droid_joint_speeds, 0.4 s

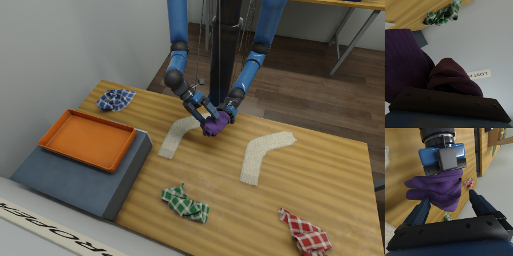R joints -18 15 97 41 -82 35, 538 86 214, 19 75 -64, 12 63 77, 94. L joints -10 -13 96 161 -9 166, 562 120 184, 98 -22 3, 17 82 54, 13. Torso joints 750. Base. Camera 1004 201 885, -50 -21 -84, -33 94 -4

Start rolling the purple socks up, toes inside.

[-0.14, 0.08, -0.32, -0.03, 0.28, -0.06, 0.00, 0.00, 0.00, 0.00, 0.01, 0.00, -0.01, 0.86, 0.000, 0.000, 0.000, 0.000]
